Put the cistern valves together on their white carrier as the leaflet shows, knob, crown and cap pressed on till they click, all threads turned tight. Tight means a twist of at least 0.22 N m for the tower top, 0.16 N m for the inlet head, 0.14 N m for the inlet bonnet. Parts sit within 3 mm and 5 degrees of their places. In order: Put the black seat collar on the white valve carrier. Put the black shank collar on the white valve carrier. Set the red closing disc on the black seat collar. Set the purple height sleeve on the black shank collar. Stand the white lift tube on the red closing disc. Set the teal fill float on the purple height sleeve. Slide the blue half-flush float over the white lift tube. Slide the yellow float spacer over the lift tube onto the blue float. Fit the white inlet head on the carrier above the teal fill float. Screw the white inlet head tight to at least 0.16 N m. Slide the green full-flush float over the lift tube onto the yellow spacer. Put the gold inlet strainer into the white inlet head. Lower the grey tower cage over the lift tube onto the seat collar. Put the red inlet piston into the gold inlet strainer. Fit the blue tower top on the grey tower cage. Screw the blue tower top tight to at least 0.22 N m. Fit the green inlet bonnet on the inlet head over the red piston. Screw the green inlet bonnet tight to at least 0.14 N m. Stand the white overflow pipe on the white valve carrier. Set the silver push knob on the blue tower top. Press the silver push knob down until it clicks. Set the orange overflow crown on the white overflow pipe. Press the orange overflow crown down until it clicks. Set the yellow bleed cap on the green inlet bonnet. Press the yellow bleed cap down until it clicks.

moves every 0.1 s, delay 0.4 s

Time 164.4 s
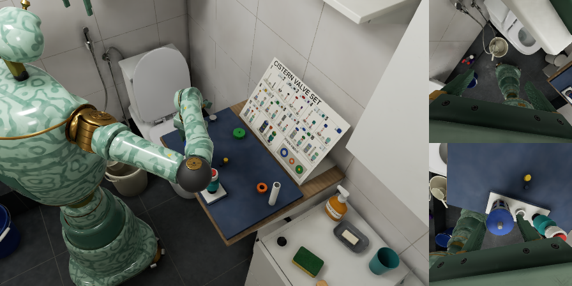C552 R477746437502600499587498451066e483684366 L363685558500600501586500449110e297645529

R499499500499448500500
R499500500500447500500
R500500500500446500500
R500500499499450500500
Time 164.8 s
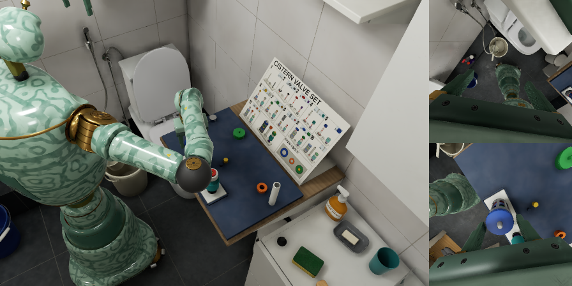C552 R478746437501600500594499535066e483683366 L363685558500600501586500449110e297645529

R500500500499468500500
R500499500
hold
R499499500500500500486
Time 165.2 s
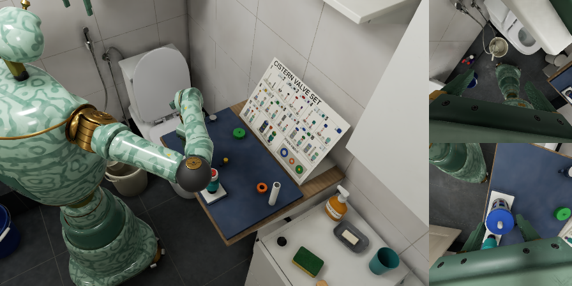C552 R478746437502600500544500590066e483683366 L363685558500600501586500449110e297645529

R499500500
hold
R500500500500500500495
R500500500501504500500
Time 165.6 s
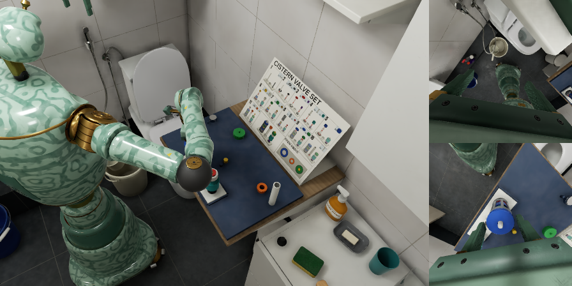C552 R478746437502600499517501599066e483684367 L363685558500600501586500449110e297645529

R500500500501522500500
R500501500501541500500
R500502500501550500500
R500502500501552500500
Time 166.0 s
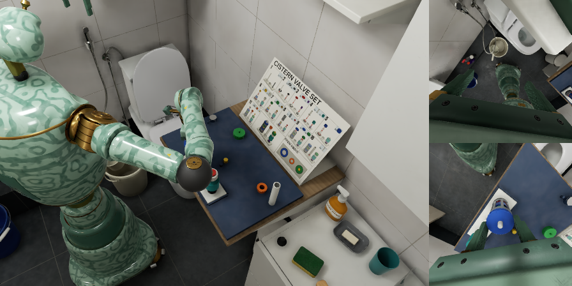C552 R477745437502600499517501599055e483684367 L363685558500600501586500449110e297645529

R500502500501553499500
R501502500500553499500
R501502500500553499500
R501502500501553499500e500504499 Le500500500
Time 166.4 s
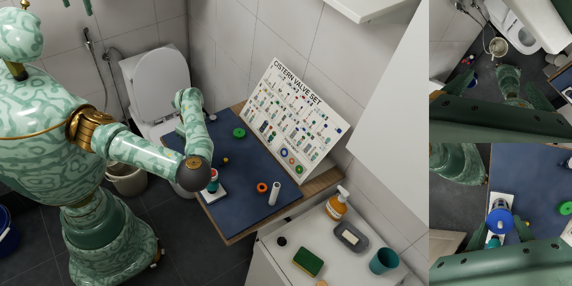C552 R477746437501600499568500573055e483683367 L363685558500600501586500449110e297645529

R501502500501554499500
R501502501500553499500
R501502500500552499500
R502502500500554499500
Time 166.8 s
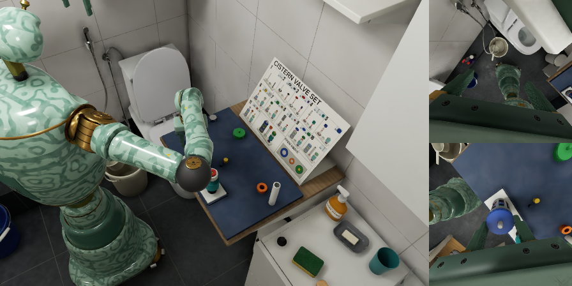C552 R477746437501600499600499506055e483683366 L362685558500600501586500449110e297645529

R502502500500554499500
R502502500500552499500
R502502500500553499500
R502502500500553499500
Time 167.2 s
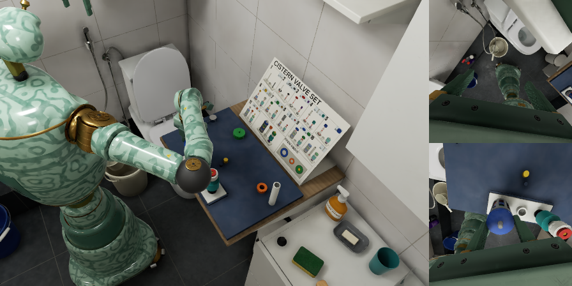C552 R477746437501600500575499434055e483684366 L363685558500600501586500449110e297645529

R502502499500554499500
R502502499500553499500
R502502499500553499500
R502502499500553500500
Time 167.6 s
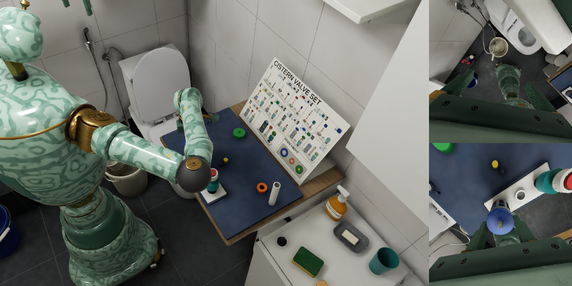C552 R477746437501600499509499400055e483684366 L362685558500600501586500449110e297645529

R502502499501553499500
R502502498500550499500
R502502498500537500500
R502502498500522500500
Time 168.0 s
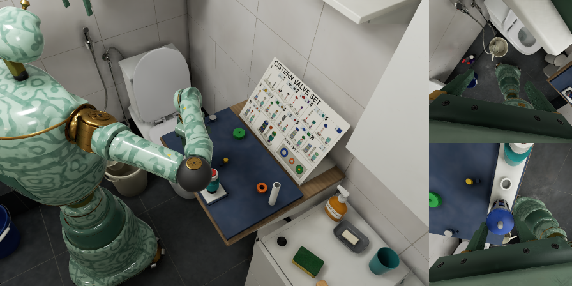C552 R477746438501600499437500422055e483685367 L363685558500600501586500449110e297645529

R502502498500512500500
R501502498500509500500
hold
hold
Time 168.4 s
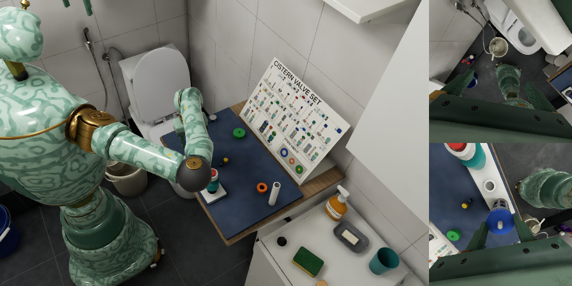C552 R477746438501600499404501471055e483685367 L363685558500600501586500449110e297645529

R501501499
hold
R501501499499503499511
hold
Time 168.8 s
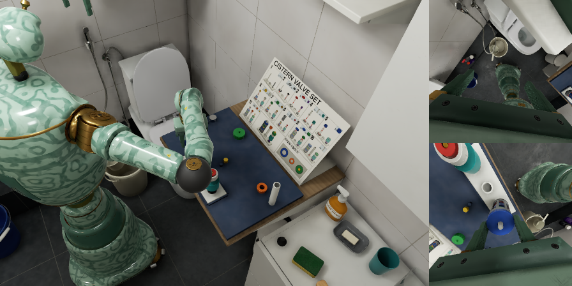C552 R477746437501600500402501479055e483684366 L363685558500600501586500449110e297645529

hold
hold
R500500500500500500500
R500500500
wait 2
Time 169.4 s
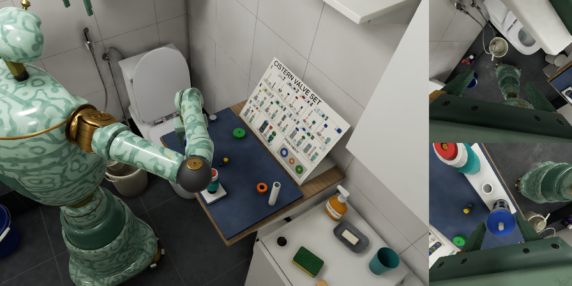C552 R477746437501600499402501481066e483685367 L363685558500600501586500449110e297645529

R500498499500499500500
R500490500500495500500
R503481502500490500500
R510476509500483500500
R519477516500477500500
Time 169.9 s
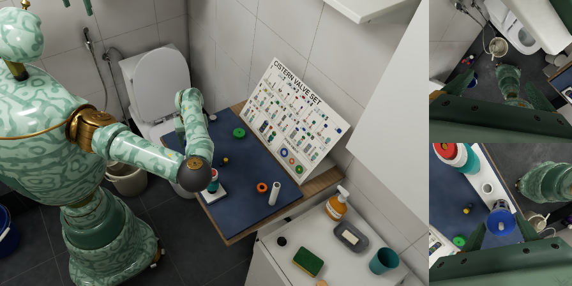C552 R477747437501600499402501481066e483685367 L363685558500600501586500449110e297645529

R527484522500474500500
R531493525500473500500
R533501527500472500500e510509527
R534506527500472499500e508508527
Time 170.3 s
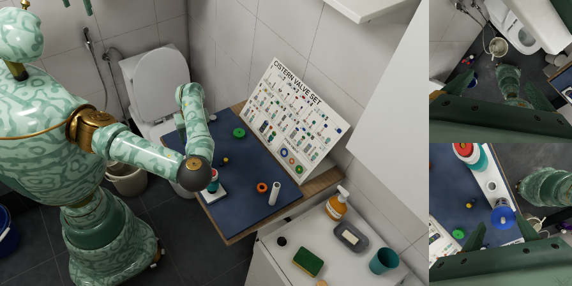C552 R479740439501600499405501468066e484685368 L363685558500600501586500449110e297645529

R534510527500471499500e507508527
R533514526500471499500e506508528
R532516525500472499500
R531519524500472499500
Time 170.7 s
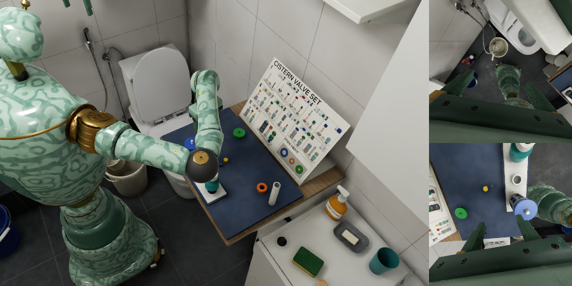C552 R492736448500600499425500434066e488689378 L363685558500600501586500449110e297645529

R530522523500472499500
R529525522500471499500
R526528520501472499500
R524531518501472499500
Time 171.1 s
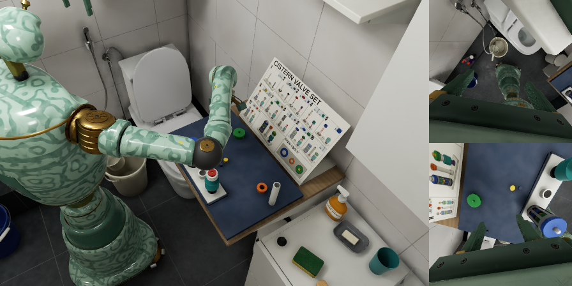C552 R506742459501600499458499409066e490692390 L363685558500600501586500449110e297645529

R519532514500474499500
R514532510500476499500
R507525506501483499500
R503516502501490499500
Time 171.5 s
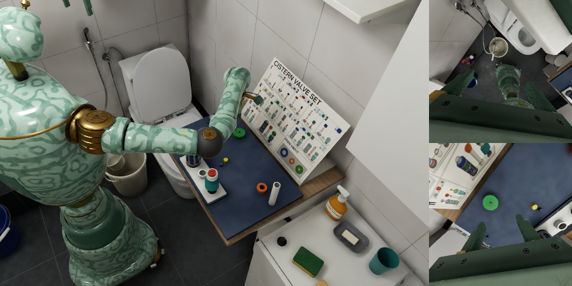C552 R518752468501600498497498400066e491696402 L363685558500600501586500449110e297645529

R501507500500495499500
R500502499
R499500500500500500500
hold
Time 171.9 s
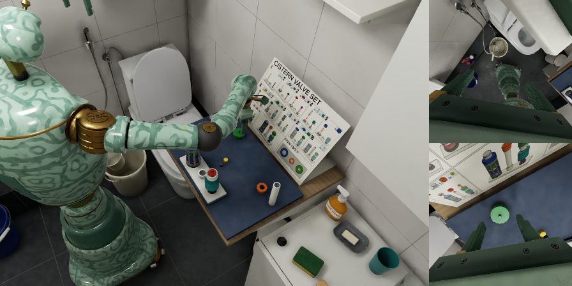C552 R524764472501600499530498405066e490700410 L363685558500600501586500449110e297645529

R500501500
R499507499
R498514499501500501500
R498519500
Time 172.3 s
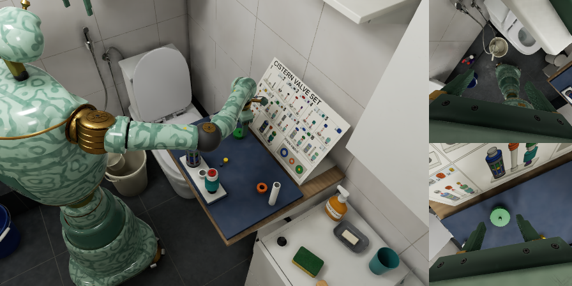C552 R525766472502600499534498406066e490701410 L363685558500600501586500449110e297645529

R499519500
R500515500
R500509500500501500478
R500504500
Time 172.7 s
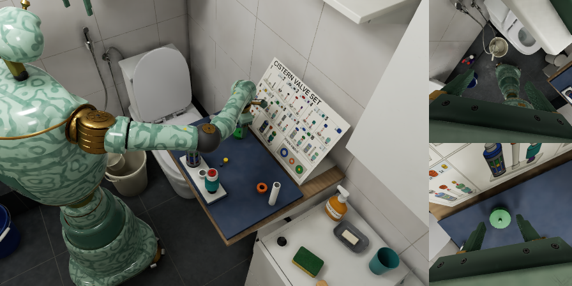C552 R524770472501600499534499406066e490702411 L363685558500600501586500449110e297645529

R500501499500500500500
hold
hold
R500500499500500500493
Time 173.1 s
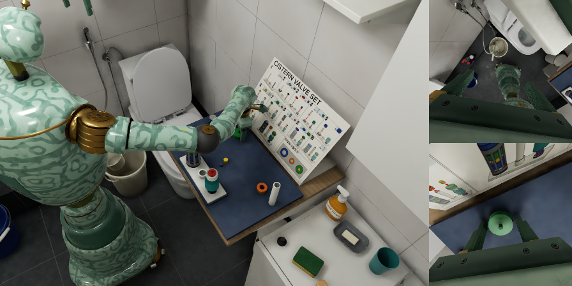C552 R524776472501600499533499406048e489705412 L363685558500600501586500449110e297645529

R500500499500500500504
hold
R500499500
R500492499500499500500
R499482499500495500500
R497471493500481500500
R494464487500467500500
R491464478501459500500
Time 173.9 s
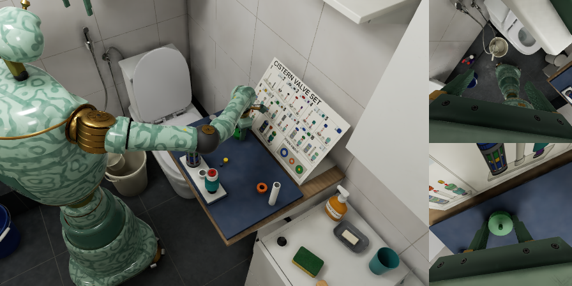C552 R524776472501600499534499406048e489706412 L363685558500600501586500449110e297645529

R489467472500457500500
R487471467500456501500
R485473465500456501500
R485477464500457501500
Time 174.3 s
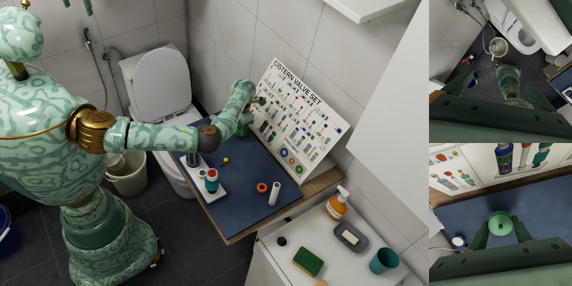C552 R523765470501600499556499417048e490700407 L363685558500600501586500449110e297645529

R485479463499456500500
R484481462499456500500
R484481461500456500500
R484483460500456501500
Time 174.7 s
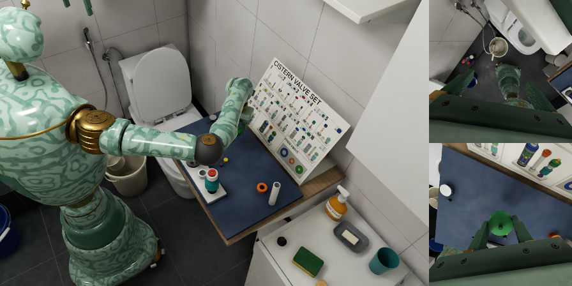C552 R518754459501600500591499459048e491692391 L363685558500600501586500449110e297645529

R484485460499456501500
R483487460499456500500
R483489460500457500500
R483491459500457501500e475491464
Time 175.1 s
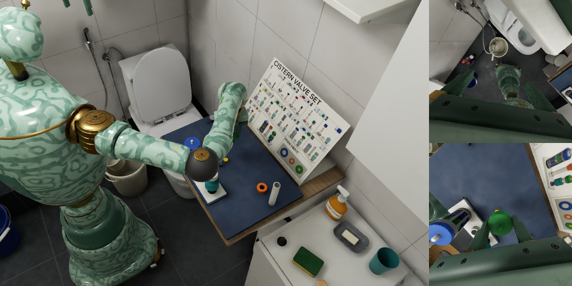C552 R511744442501600501596499529048e486687374 L363685558500600501586500449110e297645529

R483493457499456501500e472493464
R484498459499457500500
R485504463500460500500
R489509474500469500500
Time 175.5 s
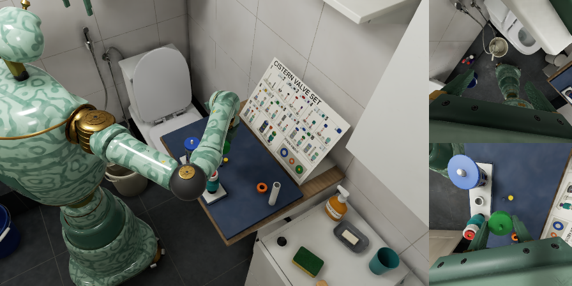C552 R504739426501600501560499580048e478683358 L363685558500600501586500449110e297645529

R494511486500479500500
R498508494499489500500
hold
hold
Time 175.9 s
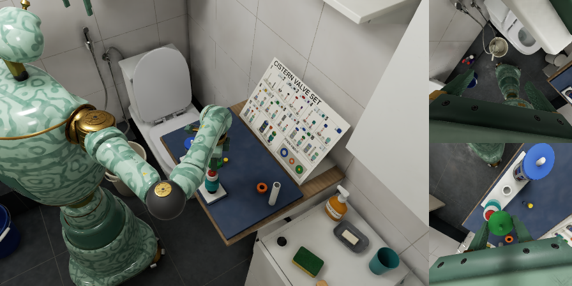C552 R496738409500600500503500600048e466679345 L363685558500600501586500449110e297645529

hold
R501502501499500503500
R502505502497500507500
R502506502496500507500
